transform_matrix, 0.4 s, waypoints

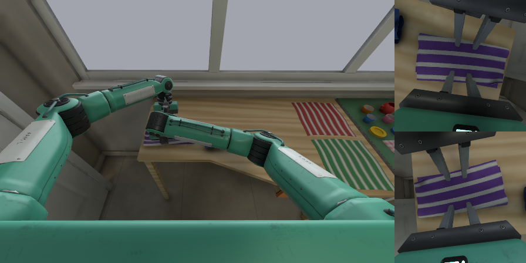R 564 141 780, 35 2 -94, 9 -100 1, 31. L 649 146 779, -34 -3 -94, -7 100 -1, 29. Base. Head 0 52. Camera 131 1 1396, 61 0 -79, 0 -100 0
right matrix: 0.932 0.086 0.352 0.564 0.086 -0.996 0.017 0.141 0.352 0.014 -0.936 0.780; gripper: 0.031
left matrix: -0.937 -0.074 -0.342 0.649 -0.067 0.997 -0.032 0.146 0.343 -0.007 -0.939 0.779; gripper: 0.029
base: 0.000 0.000 0.000
head: -0.002 0.907

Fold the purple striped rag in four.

right matrix: 0.932 0.086 0.352 0.566 0.086 -0.996 0.017 0.142 0.352 0.015 -0.936 0.763
left matrix: -0.937 -0.075 -0.341 0.650 -0.068 0.997 -0.032 0.145 0.343 -0.007 -0.939 0.763
head: -0.005 0.907
